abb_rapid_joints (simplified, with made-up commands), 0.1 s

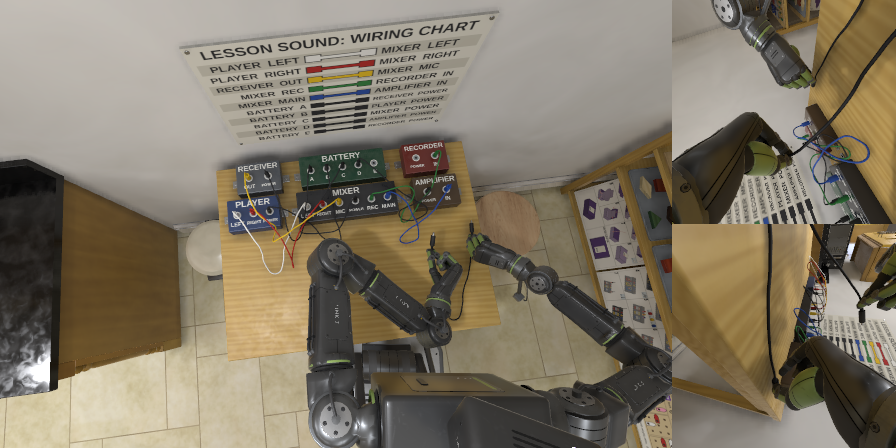R joints 20 64 -55 108 94 -10 -105, 455 -210 842, 78 8 -62, -6 100 5, 6, tips 15 32 124, 16 62 126, 7 44 75, -9 40 66, -22 39 59. L joints 74 6 -114 127 -6 -105 30, 387 -40 976, 85 35 -40, -38 92 0, 0, tips 12 -41 125, 18 -50 125, 7 -45 65, -10 -42 58, -22 -41 53. Torso joints 465. Base. Camera 251 217 1965, 21 0 -98, 1 -100 0
T_ROB_R: MoveAbsJ [19.6,63.6,-54.7,108.0,93.7,-9.8,-104.8], v10, fine, tool0;
T_ROB_R: g_MoveTo 5.7;
T_ROB_R: Set_thumb [15.1,32.0,124.1];
T_ROB_R: Set_index [15.6,61.8,125.6];
T_ROB_R: Set_middle [6.6,43.8,74.7];
T_ROB_R: Set_ring [-9.5,40.0,65.7];
T_ROB_R: Set_little [-21.6,39.1,59.4];
T_ROB_L: MoveAbsJ [73.5,6.1,-113.6,126.6,-6.4,-105.0,30.1], v10, fine, tool0;
T_ROB_L: g_MoveTo 0.0;
T_ROB_L: Set_thumb [11.9,-41.3,125.0];
T_ROB_L: Set_index [17.8,-50.4,125.4];
T_ROB_L: Set_middle [6.6,-44.7,64.8];
T_ROB_L: Set_ring [-9.9,-41.9,57.7];
T_ROB_L: Set_little [-21.8,-41.1,52.7];
Set_torso [465.2];
Set_base [0.0,0.0,0.0];

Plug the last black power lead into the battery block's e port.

T_ROB_R: MoveAbsJ [18.2,62.6,-53.8,107.0,96.2,-10.0,-108.5], v60, fine, tool0;
T_ROB_R: g_MoveTo 5.9;
T_ROB_R: Set_thumb [15.3,31.3,124.9];
T_ROB_R: Set_index [15.6,61.7,125.6];
T_ROB_R: Set_middle [6.6,43.8,74.8];
T_ROB_R: Set_little [-21.5,39.1,59.2];
T_ROB_L: Set_thumb [15.4,-51.1,122.5];
T_ROB_L: Set_index [18.7,-41.7,122.4];
T_ROB_L: Set_middle [6.6,-44.7,64.9];
T_ROB_L: Set_ring [-10.0,-42.1,57.2];
T_ROB_L: Set_little [-21.5,-41.1,52.8];
Set_base [-0.1,-0.1,0.0];
